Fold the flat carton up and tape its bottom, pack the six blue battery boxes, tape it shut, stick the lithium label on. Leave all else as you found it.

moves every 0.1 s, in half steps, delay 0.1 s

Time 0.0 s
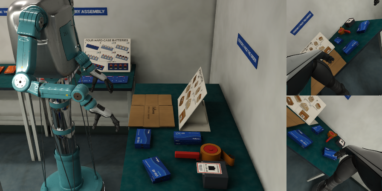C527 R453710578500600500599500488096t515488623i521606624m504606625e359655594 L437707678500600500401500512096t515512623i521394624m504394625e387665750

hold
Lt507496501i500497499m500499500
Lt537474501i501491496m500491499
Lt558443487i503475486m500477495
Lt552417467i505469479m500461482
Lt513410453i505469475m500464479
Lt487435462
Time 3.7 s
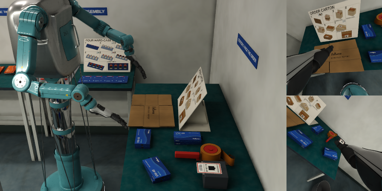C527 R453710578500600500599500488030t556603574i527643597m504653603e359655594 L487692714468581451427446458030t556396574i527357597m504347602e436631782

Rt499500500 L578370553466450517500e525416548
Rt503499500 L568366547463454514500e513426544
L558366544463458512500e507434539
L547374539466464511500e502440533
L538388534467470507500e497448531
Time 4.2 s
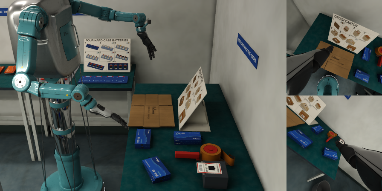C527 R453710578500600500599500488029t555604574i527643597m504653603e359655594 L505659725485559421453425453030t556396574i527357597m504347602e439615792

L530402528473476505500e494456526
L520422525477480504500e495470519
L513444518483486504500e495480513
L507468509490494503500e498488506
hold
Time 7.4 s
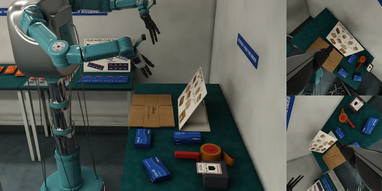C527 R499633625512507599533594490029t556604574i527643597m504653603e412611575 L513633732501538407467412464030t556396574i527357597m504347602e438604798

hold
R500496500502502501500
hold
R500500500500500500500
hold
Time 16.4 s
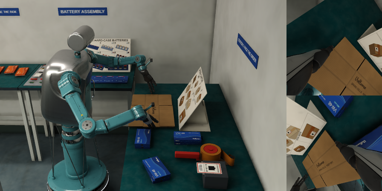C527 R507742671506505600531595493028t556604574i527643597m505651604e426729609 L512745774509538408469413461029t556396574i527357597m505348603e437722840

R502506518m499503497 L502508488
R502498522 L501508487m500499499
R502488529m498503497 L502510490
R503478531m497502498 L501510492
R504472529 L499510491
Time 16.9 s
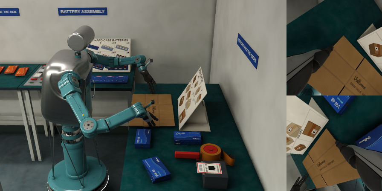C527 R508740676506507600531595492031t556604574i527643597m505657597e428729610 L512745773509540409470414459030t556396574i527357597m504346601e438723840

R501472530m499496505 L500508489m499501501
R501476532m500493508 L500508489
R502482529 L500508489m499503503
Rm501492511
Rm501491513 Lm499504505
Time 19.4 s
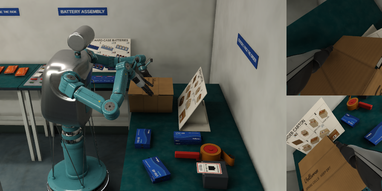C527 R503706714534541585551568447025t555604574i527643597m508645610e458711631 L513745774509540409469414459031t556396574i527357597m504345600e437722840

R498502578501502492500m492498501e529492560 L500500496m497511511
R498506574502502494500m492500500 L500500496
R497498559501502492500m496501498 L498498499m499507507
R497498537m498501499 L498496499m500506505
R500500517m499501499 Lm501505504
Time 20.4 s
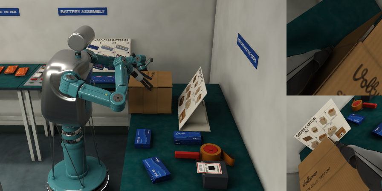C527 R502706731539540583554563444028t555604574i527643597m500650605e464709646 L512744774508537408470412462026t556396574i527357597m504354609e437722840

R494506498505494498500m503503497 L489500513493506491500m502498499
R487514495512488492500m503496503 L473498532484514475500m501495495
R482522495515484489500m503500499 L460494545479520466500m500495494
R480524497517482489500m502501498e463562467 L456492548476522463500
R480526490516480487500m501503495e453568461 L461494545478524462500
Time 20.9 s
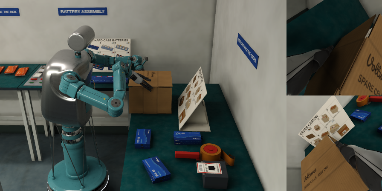C527 R499710731532529590564563456028t555604574i527643597m505651606e458718639 L505743782503523403448417479029t556396574i527357597m505348603e422721849

R480532484513474482500m500503495 L465496542481524459500m499499499
R479540477509466476500m500503494 L469496535485528456500
R479548471508458469500m499503494 L473498531490532453500
R479554466505452465500 L477502526494534453500
R479554466503452465500m499500498 L481502523495534451500
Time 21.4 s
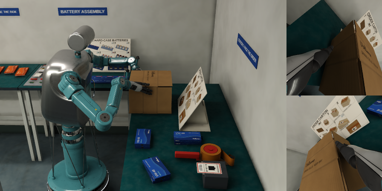C527 R492720725506518598587547486030t555604574i527643597m505655599e440729620 L497741791484514402417444505030t556396574i527357597m504347602e411726849

R482552468501452464500e452466428 L483504521497534452500
R486554469499454463500m499499501e477444442 L490506522498534454500
R494548470498462467500m498499502 L495508519500532460500
R501540475495472473500m498499503 L498508516501526468500
R505536481492478476500m498498503e500488496 L499508515504522474500
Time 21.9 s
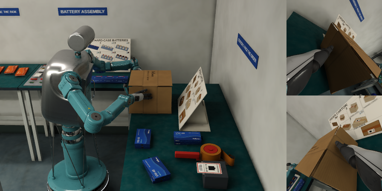C527 R488734716477523595596520519030t555604574i527643597m504655599e435717607 L493743796464523409407478531030t556396574i527357597m504347602e416733843

R505540482490476475500m499498503e488534510 L501508515504524472500
R500548478490468470500e479566522 L502510518505528465500
R498542482492468471500m499498503 L503510516503526469500
R498522495 L502506505503514482500
R498506506500494496500 L500502496
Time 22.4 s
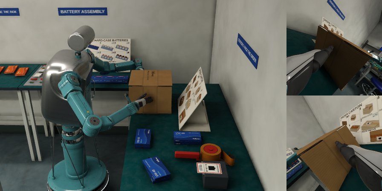C527 R489744711465536587593501538030t555604574i527643597m504655600e431727610 L493746800454535418413500549030t556396574i526356597m504347602e425734839

R498502510m500498503 L499500491
R498502512 L499500491
R498500510500496500500 Li502501502
Rm500496505 Li502502503
Rm501495506
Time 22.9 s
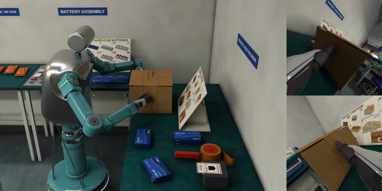C527 R489744712466535587593499537031t555604574i527643597m503656598e431727610 L493746799456536418412500548031t556396574i525354595m504347602e424734840

Rm501494507 Li503503504
hold
Rm502494508 Li503504504
R496500509m502493508 L498500493i503505505
hold
R496502511m502495506 Li503503503
Rm502494507 L498502493
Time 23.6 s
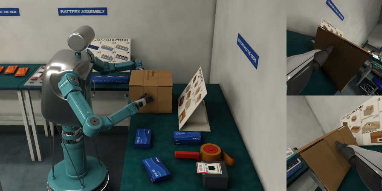C527 R489744712467536587593499536030t555604574i527643597m504655600e431727610 L493745799456536417412500547030t556396574i527356596m504347602e424734840

Rm502493508
Li502503503
R494500511m501492509
Rm501492508
Li501504504
Rm502491508
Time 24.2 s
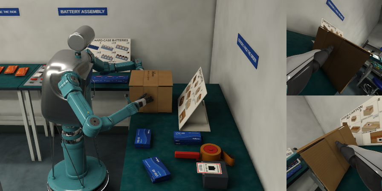C527 R489744712467535588594499535030t555604574i527643597m504655600e431727610 L493746799456536417412500547030t556396574i528356596m504347602e424734839

Rm502491509 L497500492i501504505
R493500512
L497502490
R492502514 Lm501500500
Rm502491510 Li501504504
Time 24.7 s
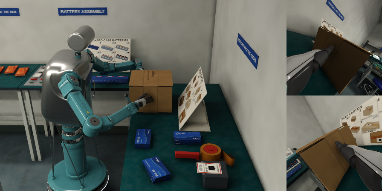C527 R489744712468535588594499535030t555604574i527643597m504655600e431727610 L493745799457536417411501546030t556396574i527356596m504347602e423735839

hold
Rm502490510
Rm502490511
R493498512 L497500492i500504505
R493482512500490506500m502489511 L497484492500506504500
R494462515499490508500 L497462492501506509500
R494448515500492511500m504491509 L495448490500506511500i501504504
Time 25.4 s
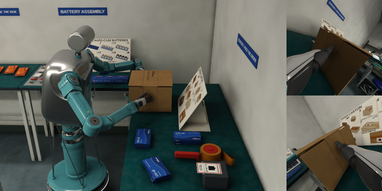C527 R489740713467535588594502534028t555604574i526643597m502651604e432725609 L494742799457534417411498545030t556396574i526357598m501345599e423733841

R495442513503494516500 L494444487499504515500i502503503m504502503
R496436509504496523500m505493507 L496438477498502523500m505502503
R499428504505500532500i502500500m505494506 L497430469499498532500i503502502m506503504
R504418495505504543500m506495505 L501420453499494542500
R509412486506508552500e521442491 L504412438499490553500m506504505
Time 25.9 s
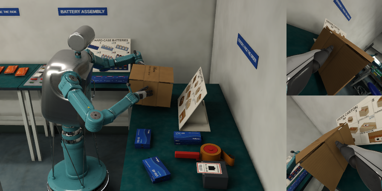C527 R490723711466523591593524528028t555604574i526644596m503651605e436714606 L494725794456524413411476539030t556396574i526358598m503344599e424727845

R517414479505510560500i501500501m505495505e520440493 L509412424501486560500i503502501m506504505
R523420474504512563500m505495505 L513418420502484563500i502501501
R528434472501510560500m504495505 L519432417503484561500i502501501m505506507
R531450469500510556500i501497503m504495505 L525448417502486556500i501502503
R535462464501510554500i500496504m504496504 L528460414503486555500i501502502m504507508
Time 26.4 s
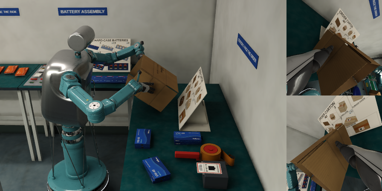C527 R498704702474506596571569515030t555604574i527645595m505652603e439700604 L499705776465506406431431521031t556396574i528357597m505344599e435717845

R538468461499508553500m503496504 L532468411504486553500m504507508
R542474456499508553500i500498502 L533472408504488553500m504508509
R544478452500508551500 L539476404504488553500i500501501
R547484445500508551500i499498503m502496504 L541480398504486553500i500501502m503508509
R550486442497508552500i499497504 L542484394504486551500m502509510
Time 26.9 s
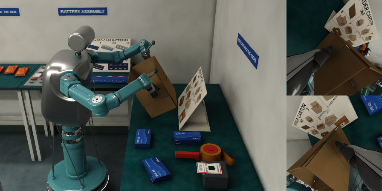C527 R510699687485501599532595504030t555604574i528645595m506654602e444693608 L510699754479501402468405506031t556396574i528358598m506344599e454710831

R550492442495508552500e543466544 L542488394505488549500i500501501
R547494445496506545500i499497504 L541492398506490547500i499500500m502510510
R531496465499502532500m501495506 L527494425502494533500m502510511
R515496489503500516500 L513496456496498516500m501510511
R505496504i498496504m501494507 L503498480493498506500m501511511
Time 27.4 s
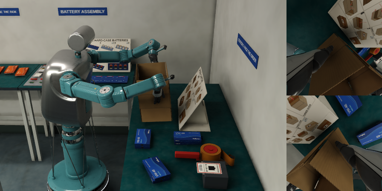C527 R520698674490503599499600497032t555604574i528646594m505655600e453686617 L519698736486505401500400495031t556396574i527357597m506344599e467702814

L499496487m501511511
Ri499495505 Lm501511512
Ri499494506m501493508 Lm501511512
Rm500493508 Li499500500m501512512
Ri499494506m500493508
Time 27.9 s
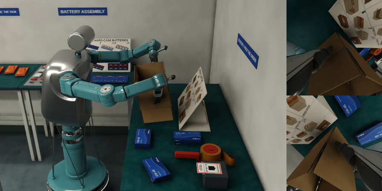C527 R520698673490504599499600496030t555604574i526644595m505655601e454686619 L519698735486505401502400495031t556396574i526357597m504345600e468701813

R500496511506500500500m500493507 Lm501513513
Ri500496505m500492508 Li501500499
R499498513m500493507 Lm502513513
Ri500496505m500493507
Ri500494506
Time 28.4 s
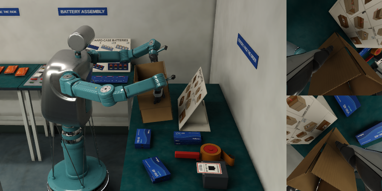C527 R520698673490504599499600496030t555604574i526644596m504654601e454686619 L519698735486505401502400494030t556396574i527357596m504346601e468701813

Ri500495506m501492508 Lm503513513
Ri501495505
Ri501495505 Li500499500
Ri501496504m501492508
Li500501501m503514513
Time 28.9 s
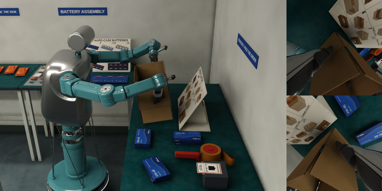C527 R520698673490504599499600496028t555604574i526642598m505653602e454686619 L519698735486505401502400494031t556396574i527355595m504346601e468701813

Ri500496504 Lm503514514
Ri500496504m500492508 Li500501501
Ri500497504m500492509
Ri501497504
Ri501497503
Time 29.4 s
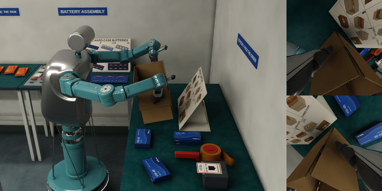C527 R520698673490504599499600495029t555604574i527643598m504654602e454686619 L519698735486505401502400494030t556396574i527356597m504347602e468701813

Ri501497503m500492509
R506504513508500507500 L505504487489500507500m503513512
R519518512507500522500m500492508 L518518487490500520500
R525530512508500529500 L524528488491500529500
R523530513508500524500 L522530487490498526500
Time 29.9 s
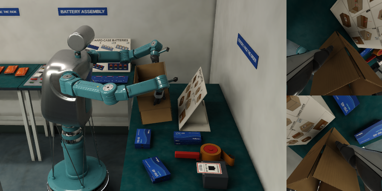C527 R522701673490504599489599495030t555604574i527643597m505654601e457686623 L521700735485504401511401494030t556396574i527356597m505347603e468700810

R513526511507500515500 L513524488490498515500
R506518513i500498503 L505518487491498507500
R504514512507502503500 L501514487
R502512511i500497503m500491509 L501512487
R501508509i500498502 L499508491m502512511
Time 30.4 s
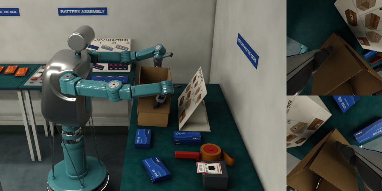C527 R524707673489502599479598496030t555604574i527644597m504654601e462687633 L523707735485503401521402494030t556396574i527356597m505347602e470701805

R503502503i501498502 L500502496
R503496499i501498502 L500498500
R501494496 L500498504
R500496494m500492508 L500496504m501510509
R503496493m500493507 L502496507
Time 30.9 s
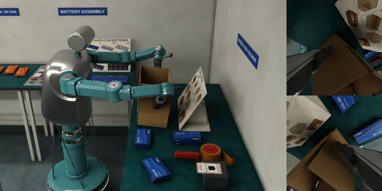C527 R524708671489501599479598497027t555604574i527642598m504650605e462687634 L523707737485501401521402496027t556396574i527356597m506352608e470702807

R501494479505502498500i500499500 L501496520494498498500m500507506
R498490454502500494500 L497492546495498496500
R493490444500500494500i500501499m500501499e509482523 L496492554498498495500m499498499
R494494466i499502498m500507493e503486514 L496494539m499490491
R497498484m500508492e499494502 L498498516498500499500m499489490
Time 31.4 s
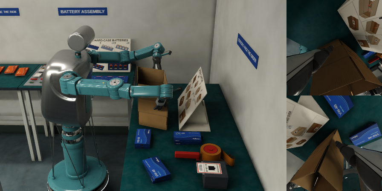C527 R523706662489499599482598499026t555604574i527642598m504648608e464685637 L523705747486500401518402498026t556396574i527356597m505355610e467703813

Re500498500 Lm499492492e498494506
hold
Rm500501499
hold
R500498500501500498500 L500500500501500498500
R499494497500500494500e480504452 L495494502500500494500
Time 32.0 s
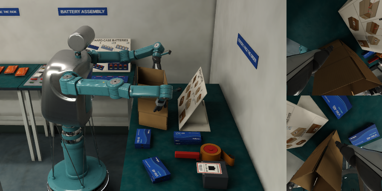C527 R523706661489499599483598499029t555604574i526643597m504653602e464685637 L523705747486499401517402498030t556396574i527356597m504347602e467702814

R489488494501500487500e458508409 L490488505499502487500
R480482490502500484500e453506409 L485484505498502482500
R479482492503498482500 L483482506498502482500
R482482495503498482500 L486484510498502482500
R485484494503500482500 L486484508496502481500
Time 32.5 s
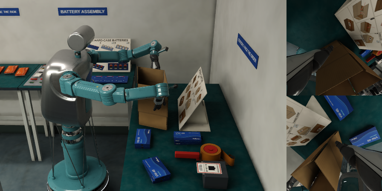C527 R519702660488500599497600500029t555604574i526643597m504653602e454686619 L519701749485500401503400500030t556396574i527356597m504347602e464703819

R478478490502500477500 L480478507496502477500
R463462486503496463500 L467462513495502464500
R447448482505494448500 L456450520494504448500
R441442480505496442500 L450444524492506441500
R450450481505496448500 L455452522494506448500
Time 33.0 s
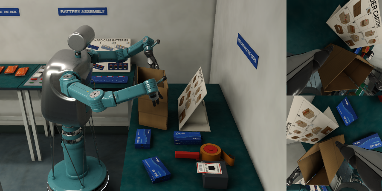C527 R509691656486502599533594503029t555604574i526643597m504653602e437687602 L510691753482502402466406505030t556396574i527356597m504347602e455705831

R472472489503496469500 L474472512496504471500
R491492496
hold
L500500500
hold
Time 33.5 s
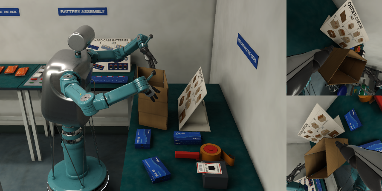C527 R505688655484502599546589505029t555604574i526643597m504653602e432688599 L507688754481502402454411507030t556396574i527356597m504347602e453706834

Lt507504501i499501501
Lt526527512i498505504m500502501
Lt528560529i496509508m500512506
Lt503591538i496509507m500517505
Lt458605529i496509506m500516503
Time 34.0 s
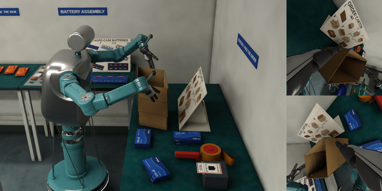C527 R505688655484502599546589505029t555604574i526643597m504653602e432688599 L507688754481502402455411507071t584447601i523364604m504358608e453706834

Lt433589506
Lt448552494m500505499
Lt470524489m500503500
Lt491509494
R500496500 L500498500t500504496
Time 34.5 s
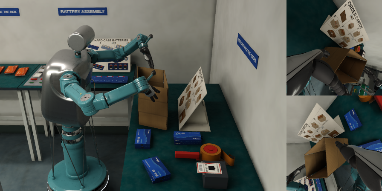C527 R505688655484502599546589505029t555604574i526643597m504653602e432688599 L507688754481502402455411507096t517535609i521370607m504369608e453706834

R499484502e503498503 L498486499t497502498e500492496
R497468501e505494510 L498468499t498500499e498478489
R496454500e507488515 L497452501501500498500e497464486
R496446499e512482519 L497444501e497458484
R500448500500500500500e514480520 L500448500e499458485
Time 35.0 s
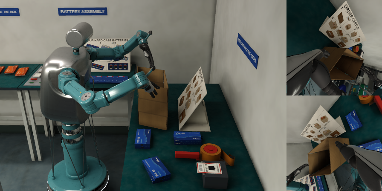C527 R504678655484502599546589505029t555604574i526643597m504653602e433685602 L506678754481503402454412507096t515536606i521370607m504369608e452699831

R502458501e510478519 L503458499e496462488
R502462501e510476519 L501462498e496464488
R502464501e509478521 L500464500e494466487
R502472501e507480520 L502472501e492468488
R504488501e508494518 L504488500499500502500e495482490
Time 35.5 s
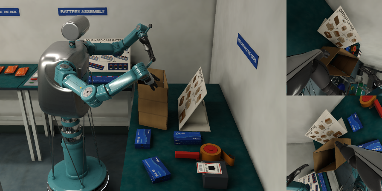C527 R505669655484502599546589505029t555604574i526643597m504653602e436680606 L506669754481503402454411507096t515536606i521370607m504369608e452691828

Re507504511 Le498498495
hold
hold
R498496499500500500500
hold
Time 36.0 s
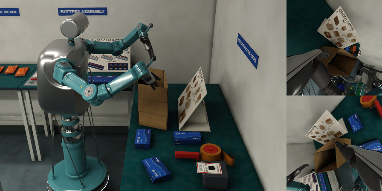C527 R505668655484502599546589505029t555604574i526643597m504653602e437680608 L507668754481502402455411507096t515536606i521370607m504369608e451689827

R501500498495494496500 L499500508509500499500t500498502i500502501m500502501
R498502495482480487500 L494502528533498498500t500496503i500504502m500503501
R497502492470468478500 L487502544555498497500t500500501i500501501m500502501
R495502492464462476500 L483502549563496496500t500497502i500502501m500502501
R495502492462462475500e522446521 L483504549563494498500t500490507i500507504m500505502e497418518
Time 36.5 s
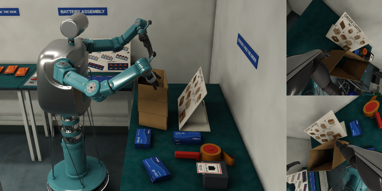C527 R504669653467523591557582500029t555604574i526643597m504653602e442673613 L505670762483534408453415477096t515534608i521372608m504372609e452679829

R495502492463462473500e512444513 L483506549562490500500t500499501i500501502m500502502e490408522
R492502493463460473500e507448511 L483506551562486500500t500495503i500503502m500502501e485410518
R492504493463460473500e503456510 L483506549561482502500t500505497i500496498m500498500e488418508
R494504493465462474500e499458504 L483508549561478504500i500499499m500499500e488422498
R493504495465462474500e496466500 L483508549558474505500e489426494
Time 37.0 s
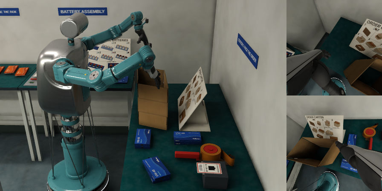C527 R502672650449559562575566499029t555604574i526643597m504653602e444660615 L501673776493578438462441429096t516531611i521374610m504373611e449656832

R491504495465462474500e494472498 L482510549555472506500e490430488
R489504494464462476500e489476494 L483512549553468507500e485424484
R489504494464462476500e488480491 L483514551551462507500e481418478
R489506496465462474500 L480516552547456507500e481422471
R487508495465462474500 L475520548540452507500e484434468
